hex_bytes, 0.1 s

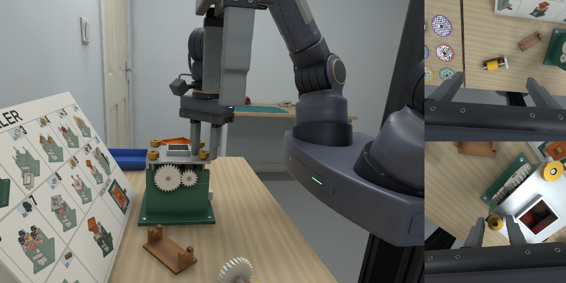R -7 187 579, 0 100 0, -84 0 54, 36. L 9 20 288, 0 100 0, -15 0 99, 110. Base. Camera 345, 2 27 96, 100 -6 0

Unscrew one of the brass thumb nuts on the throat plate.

8008008007FF7FFAA6ABA800800800800800800000800800800
